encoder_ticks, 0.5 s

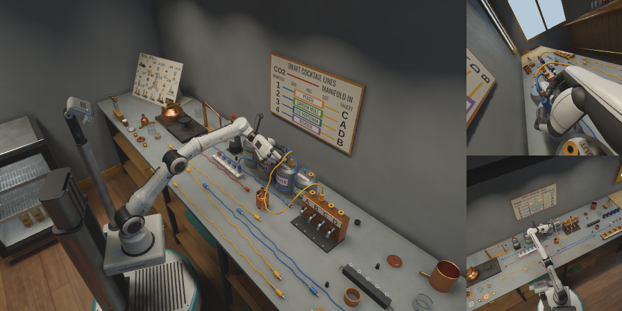R joints -24 48 44 -96 94 128, 899 103 1010, 84 -20 -51, -21 -98 4, 14, tips 24 41 155, 25 91 157, 9 61 105, -14 57 94, -30 56 85. Torso joints 298. Base. Camera 394 -1117 2029, 14 78 -61, 97 -22 -6
1775,2596,2544,959,3114,3500,14,24,41,155,25,91,157,9,61,105,-14,57,94,-30,56,85,298,0,0,2048

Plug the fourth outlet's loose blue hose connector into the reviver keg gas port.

1775,2598,2539,960,3115,3497,4,24,47,155,26,84,157,9,61,106,-14,57,94,-29,55,84,298,0,0,2048
